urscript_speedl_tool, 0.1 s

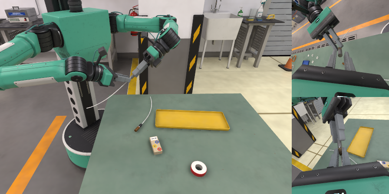R -85 351 682, 78 43 45, 50 1 -87, 10. L -46 336 704, -70 59 -40, 8 62 78, 22. Camera 1366, -1 55 84, 100 1 0

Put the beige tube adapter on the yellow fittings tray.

speedl(in_tool([0.000, 0.000, 0.000, 0.00, 0.00, 0.00]), a=5) # right
rq_move(255) # right
speedl(in_tool([0.002, 0.000, 0.004, 0.02, -0.01, -1.99]), a=5) # left
rq_move(204) # left
